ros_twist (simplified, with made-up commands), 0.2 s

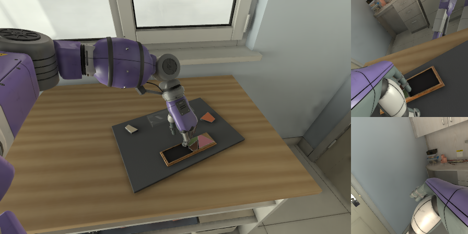R 354 -409 436, 74 -30 -60, -38 -92 0, 96, tips 15 -12 123, 21 106 124, 4 106 125, -13 107 122. L 482 245 39, 6 10 -99, 30 95 12, 23, tips 15 -20 124, 16 -74 125, 6 -43 74, -10 -40 66. Base. Head 35 42. Camera 182 48 453, 61 43 -67, 58 -82 0

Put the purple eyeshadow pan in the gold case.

right_twist: {linear: {x: 0.000, y: 0.000, z: 0.000}, angular: {x: 0.00, y: 0.00, z: 0.00}}
right_gripper: {position: 0.096}
right_thumb: {thumb_x: 0.000, thumb_y: 0.000, thumb_z: 0.000}
right_index: {index_x: 0.000, index_y: 0.000, index_z: 0.000}
right_middle: {middle_x: 0.000, middle_y: 0.000, middle_z: 0.000}
right_ring: {ring_x: 0.000, ring_y: 0.000, ring_z: 0.000}
left_twist: {linear: {x: 0.013, y: 0.009, z: 0.078}, angular: {x: -0.09, y: -0.27, z: 0.41}}
left_gripper: {position: 0.027}
left_thumb: {thumb_x: 0.000, thumb_y: 0.000, thumb_z: 0.000}
left_index: {index_x: 0.000, index_y: 0.000, index_z: 0.000}
left_middle: {middle_x: 0.000, middle_y: 0.000, middle_z: 0.000}
left_ring: {ring_x: 0.000, ring_y: 0.000, ring_z: 0.000}
cmd_vel: {linear: {x: 0.000, y: 0.000}, angular: {z: 0.00}}
head: {pan: 0.00, tilt: 0.00}
